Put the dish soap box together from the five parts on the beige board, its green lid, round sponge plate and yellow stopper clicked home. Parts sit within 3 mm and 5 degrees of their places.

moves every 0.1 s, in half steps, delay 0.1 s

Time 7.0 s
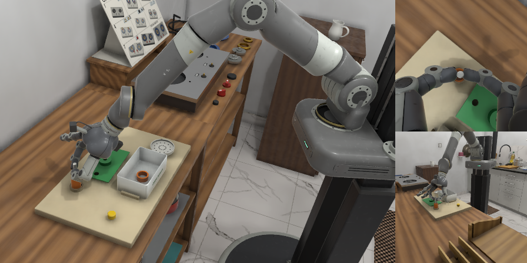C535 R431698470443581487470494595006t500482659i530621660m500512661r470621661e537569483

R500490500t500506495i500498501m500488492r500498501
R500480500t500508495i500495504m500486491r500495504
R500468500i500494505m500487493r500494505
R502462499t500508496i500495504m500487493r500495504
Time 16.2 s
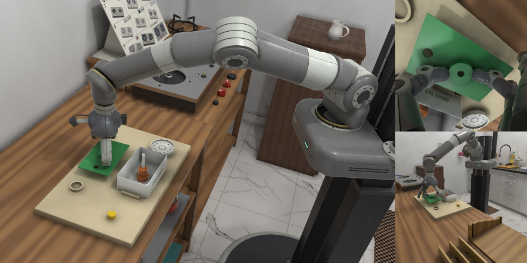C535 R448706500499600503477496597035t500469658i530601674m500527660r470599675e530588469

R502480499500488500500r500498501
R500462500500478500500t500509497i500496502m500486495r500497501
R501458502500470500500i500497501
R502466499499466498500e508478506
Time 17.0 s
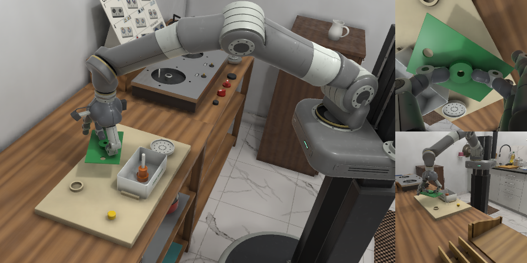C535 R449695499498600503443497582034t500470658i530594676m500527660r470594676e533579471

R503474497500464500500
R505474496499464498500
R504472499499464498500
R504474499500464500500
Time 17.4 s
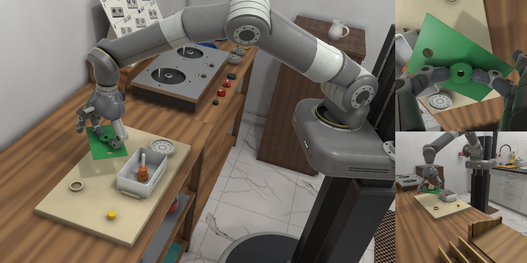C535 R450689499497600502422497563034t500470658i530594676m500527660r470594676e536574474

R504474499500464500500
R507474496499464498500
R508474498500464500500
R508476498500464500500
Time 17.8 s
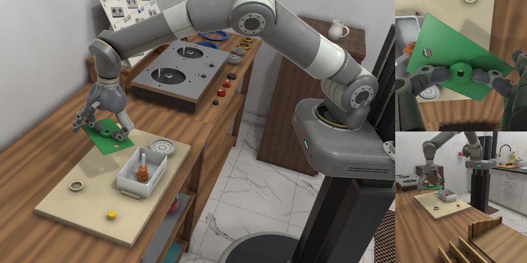C535 R450683499497600501408497539034t500470658i530594676m500527660r470594676e538569477

R508474498500464500500
R509476495499464498500
R509476495499464498500
R511476495500464500500
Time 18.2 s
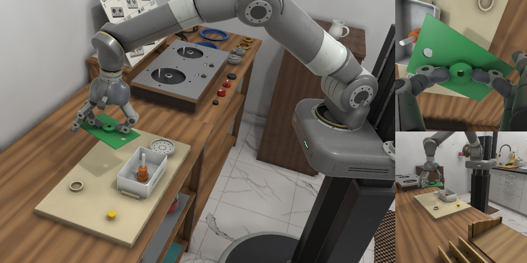C535 R452678498497600500401497511034t500470658i530594676m500527660r470594676e541564480

R513476494500464500500
R517478493500464500500
R517482493499464498500
R519484493499464498500
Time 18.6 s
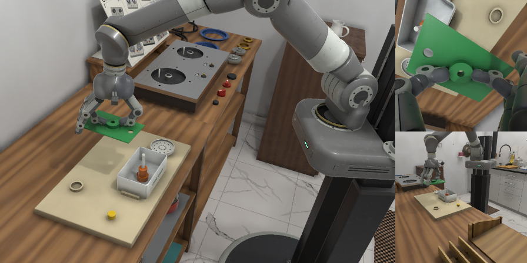C535 R456673496497600499402497479034t500470658i530594676m500527660r470594676e545558483

R520486490500464500500e518480503
R522488490500464500500e517480502
R522492488499464498500e516482506
R522496490499464498500e515484508
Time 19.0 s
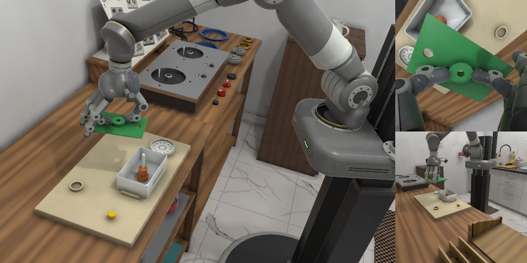C535 R460670495497600499410497456034t500470658i530594676m500527660r470594676e548554484

R525500491500464500500e517484508
R524502489500464500500
R522504490500464500500
R522508490499464498500
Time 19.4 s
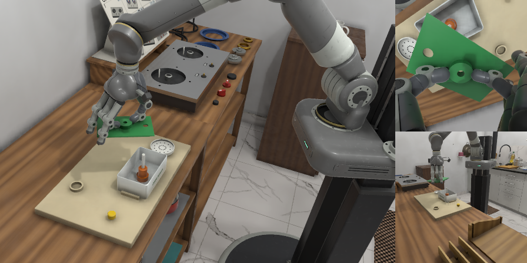C535 R465670492498600498429497430034t500470658i530594676m500527660r470594676e552550486

R522508490499464498500
R523510492500464500500
R520512490500464500500
R520514490500464500500
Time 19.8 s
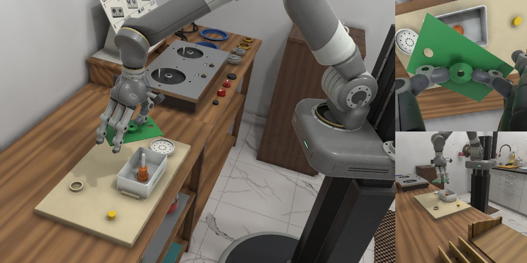C535 R470672490499600497448497415034t500470658i530594676m500527660r470594676e553549488

R518516491500464500500
R519516493500464500500
R517516493498464501500
R516516491498464501500
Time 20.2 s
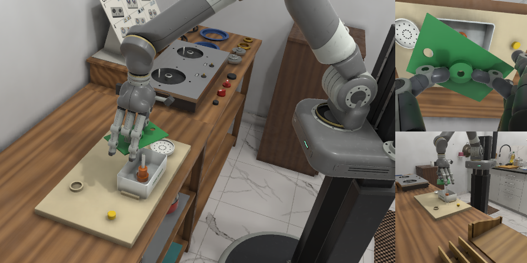C535 R474676488500600497478497403034t500470658i530594676m500527660r470594676e554548491

R517518493500464500500
R517520493500464500500
R516524491500468500500
R515528494500472500500
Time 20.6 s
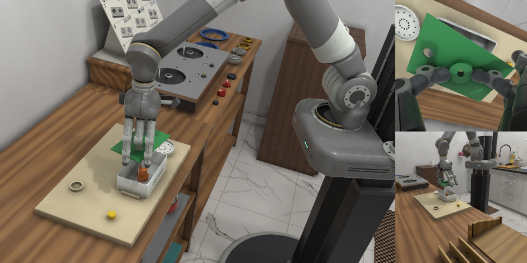C535 R478680486500600497502497400034t500470658i530594676m500527660r470594676e554548492

R511532495500482500500
R506534498500492500500
R504524499
hold
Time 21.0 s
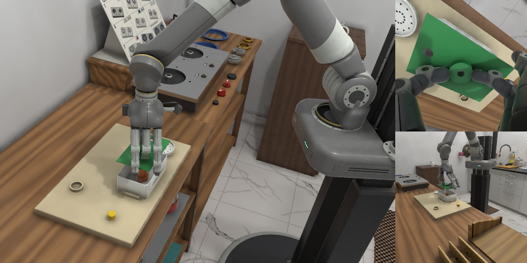C535 R480687485501600497517497402034t500470658i530594676m500527660r470594676e551550493

hold
hold
R498502501502500501500
R496506501
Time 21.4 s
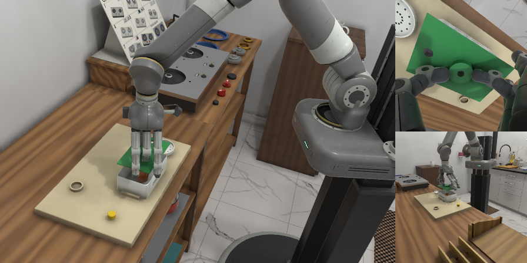C535 R480688485501600497517497402034t500470658i530594676m500527660r470594676e551551493

R498510501
R498514501
R500522500
R500528500
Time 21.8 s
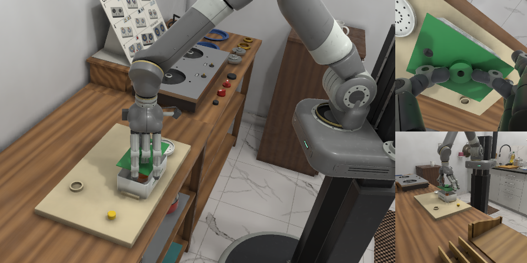C535 R480690485500600498517498402034t500470658i530594676m500527660r470594676e550552493

R500530500
R500530500e487514489
R500524500e489512489
R500518500e491510496
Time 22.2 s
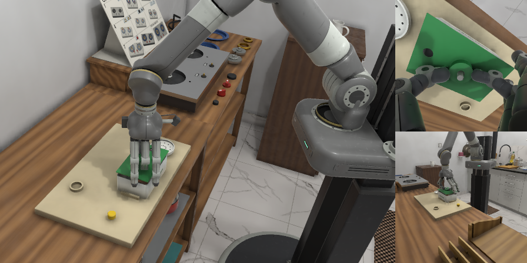C535 R480697486501600498517498401034t500470658i530594676m500527660r470594676e546555492

R502518501e492510500
R502518499e492510500
R502520499e490512501
R502526499e488514501
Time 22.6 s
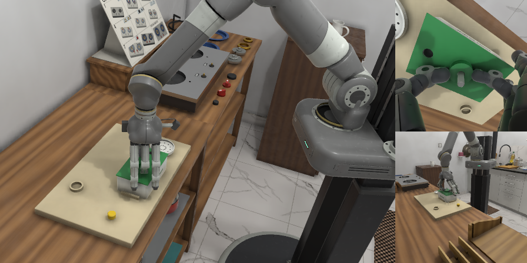C535 R479700486500600498517498401034t500470657i530594676m500527660r470594676e545557491

R502526499e490514501
Re490512503
R502524499499500498500
hold
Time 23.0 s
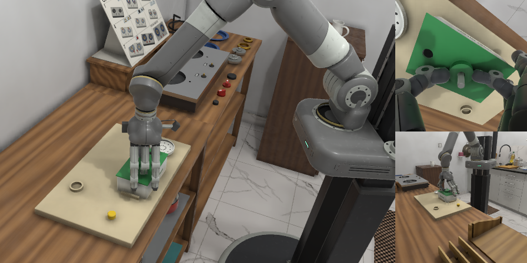C535 R479700486499600499517499401034t500470656i530594676m500527658r470594676e545557491

hold
R502512499t500506499m500489497
R502502499t500502500m500496500
R502500499t500499500m500501500
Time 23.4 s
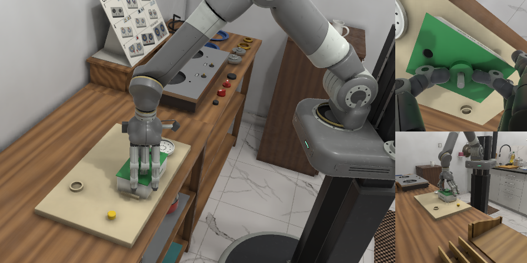C535 R479700486499600499517499401034t500470656i530594676m500527658r470594676e545557490

Rt500498500m500502500
Rt500497500m500503500
R502498499t500500499m500499500
R502476501498504501500t500496501i500502499m500504501r500502499
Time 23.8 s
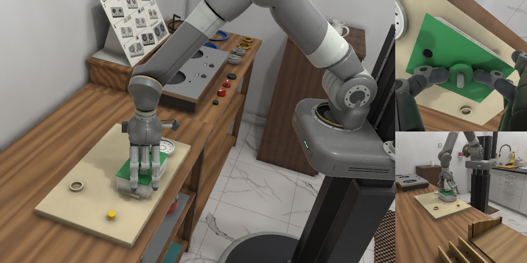C535 R479700485500600498517498401039t500468656i530594676m500530659r470594676e545557491

R501454502498508499500t500492510i500515492m500513515r500515492
R502452506495520497500t500479520i500520489m500520519r500517491
R502464508491532496500t500476517i500517490m500518513r500517490
R503474512489536497500i500514490m500516506r500515489
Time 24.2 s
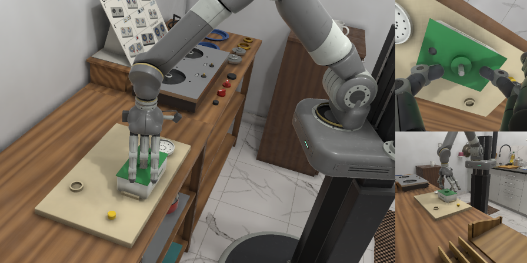C535 R480691486501600495505495400069t500454670i530610668m500546675r470608669e549553492

R506478513489536497500i500511491r500513490
R508482514489536497500i500509493r500510492
R507484517491536496500t500499499
R508488521490536494500i500503498
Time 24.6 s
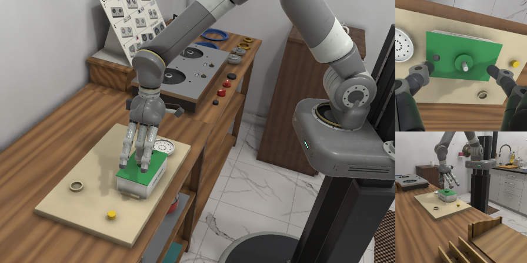C535 R481687489500599487477487403095t500440676i530623658m500558678r470623658e552550496

R510490520488536495500
R510492522489534497500
R510494522489534497500
R510496522489536497500
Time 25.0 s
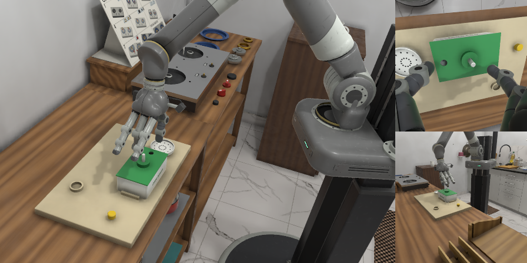C535 R483685493499598479452481415095t500440676i530625657m500558678r470624657e554548500

R511498524491536496500
R511498524491536496500
R512500522489536497500
R510502522489536497500
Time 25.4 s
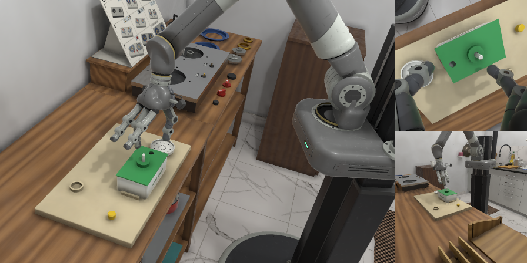C535 R485684498494596472429477433095t500439676i530625657m500558678r470624657e556546504

R511502524491536496500
R512502522491534496500
R512504522489534497500
R510506522489536497500
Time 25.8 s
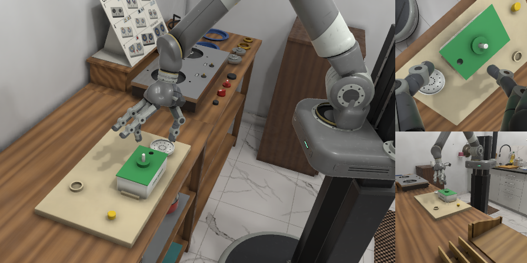C535 R488685504488593467412474460095t500439676i530625657m500558678r470624657e559545510

R510506522489536497500e507498510
R512506520489536497500
R512508520491536496500
R510508522491536496500
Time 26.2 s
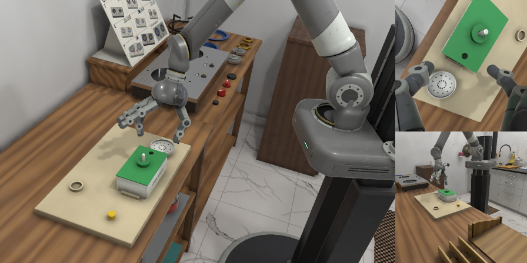C535 R490686508481591464404475485095t500439676i530625657m500558678r470624657e560545512

R510508522489536497500
R512508522489534499500
R512508520491534498500
R510510520491536496500
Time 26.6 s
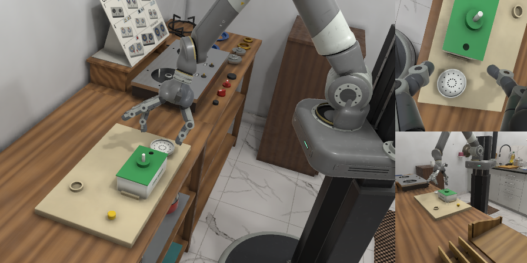C535 R492688512473589463404477514095t500439676i530625657m500558678r470624657e561545515

R510510520491536496500
R510510520489536497500
R511510518489536497500
R509512518491536496500
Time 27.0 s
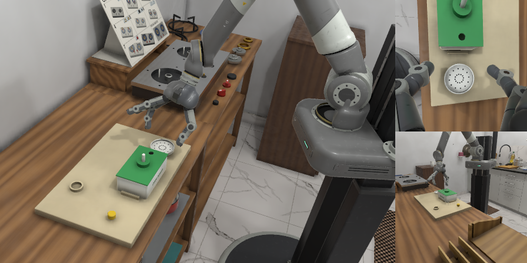C535 R494690517466587464411482542095t500439676i530625657m500558678r470624657e562545519

R509514518491536496500
R509512518491536496500
R509514516491536496500
R509514516491536498500
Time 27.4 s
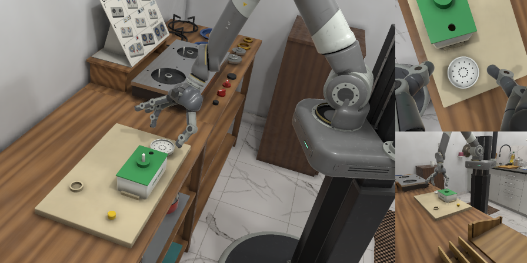C535 R496693521459586469426489566095t500439676i530625657m500558678r470624657e563545521

R509516516489536499500
R507516517491534496500
R506520515491530496500
R501526510494522500500
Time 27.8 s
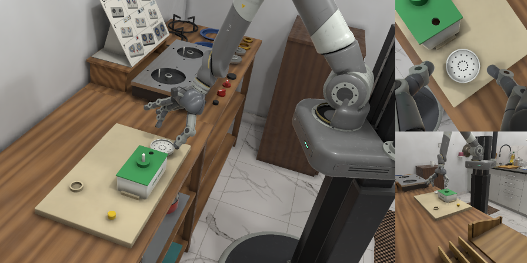C535 R497696525453584474446496584095t500439676i530625657m500558678r470624657e563546524

R498528509496514499500
R497518505500508500500
R498506501
R499500498500500500500
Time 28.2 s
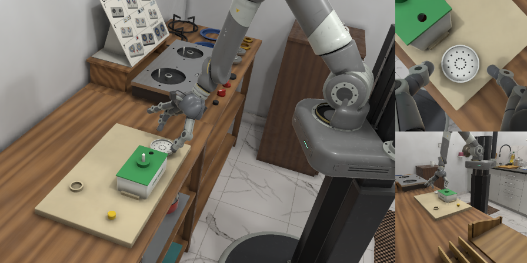C535 R497701526451584477455498589095t500439676i530625657m500558678r470624657e559550526

hold
hold
R495520495
R488538493t500504500m500496500
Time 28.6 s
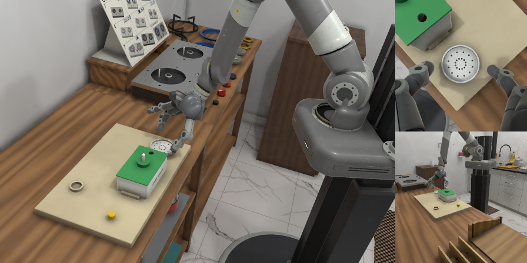C535 R497702526451584476455499589095t500439676i530625657m500558678r470624657e559550526

R486542494t500505500m500495500
R488532495m500495500
R495518497t500503500m500495500
Rt500502500m500495500
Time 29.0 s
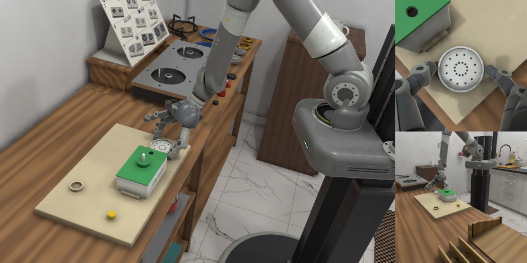C535 R494710525451584476454499589087t500443676i530625657m500554678r470624657e553557527

Rt500504500m500495500
Rt500505500m500495500
Rt500505500m500495498
Rt500505500i500499501m500492499
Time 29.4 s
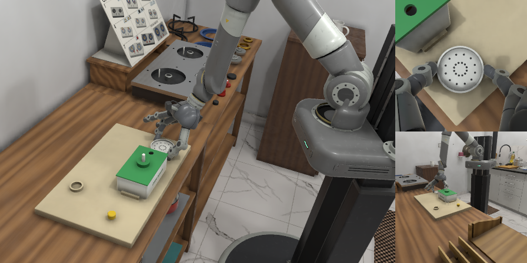C535 R494710525451584476454499589080t500446676i530625657m500549678r470624657e552557527

Rt500517499i500495504m500474496r500494505
R500498500t500528496i500493506m500458490r500493506
R500490500t500532494i500492506m500454487r500492506
R500480500t500534493i500492506m500453486r500492506
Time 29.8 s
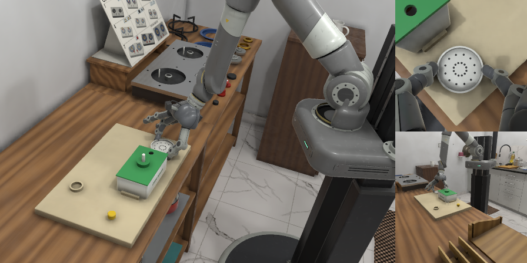C535 R494710525451584476454499589076t500447676i530619661m500546677r470619662e552557527

R502466499i500492506r500492506
R502462499i500492505r500492505
R500474500i500492505r500492505
Ri500492505r500492505
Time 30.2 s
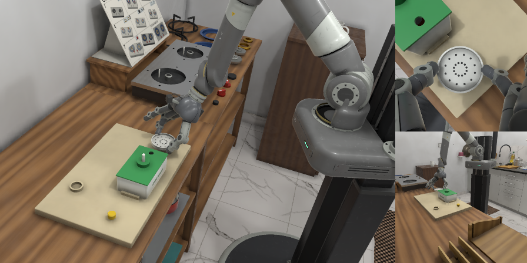C535 R494703525451584477455498589075t500448676i530609669m500547678r470609669e556552525

Ri500492505r500492505
Ri500492505r500492505
R499496498
R497478490
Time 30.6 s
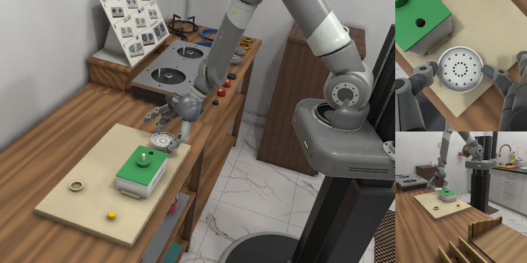C535 R494702525451584476455499589075t500448676i530600674m500547678r470600674e557551525

R492456477
R486442456499502498500
R478440436
R473444424499504498500
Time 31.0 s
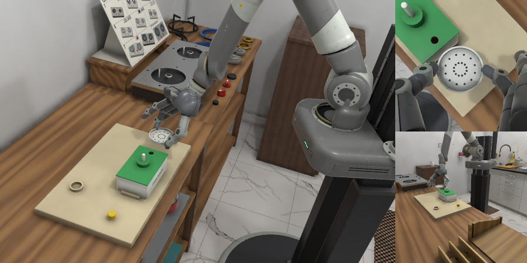C535 R491691516451584477456499590075t500448676i530598675m500547678r470598676e564543517

R471450419498504499500
R471458417498502499500
R469466417498502499500
R470478421498502499500
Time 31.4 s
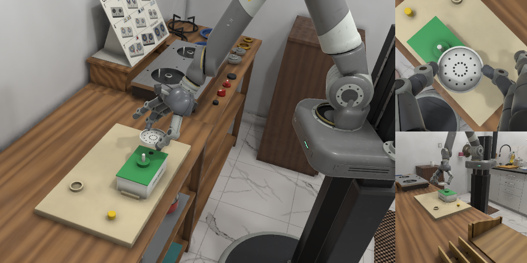C535 R485682500452584477458501591075t500448676i530598675m500547678r470598676e568539509

R475490432499502498500
R485508454
R492520477
R495516491498500501500
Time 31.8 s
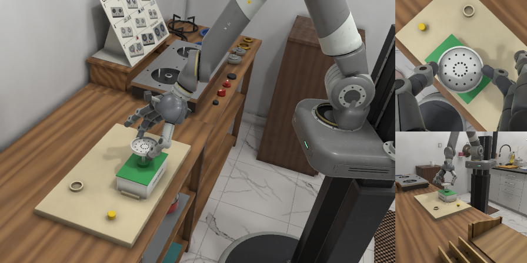C535 R481682487453585477459502591075t500448676i530598675m500547678r470598676e567539503

hold
hold
hold
R501500502
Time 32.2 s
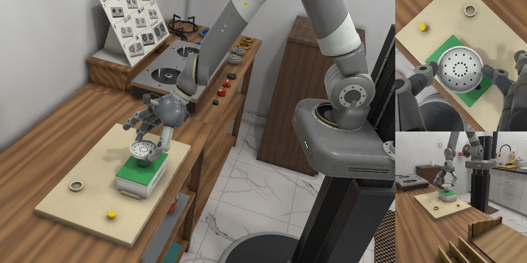C535 R481683486452585476459502591075t500448676i530598675m500547678r470598676e565540502

R501504502499500502500
R503508503497500503500
R501510502
R500510500e493506504
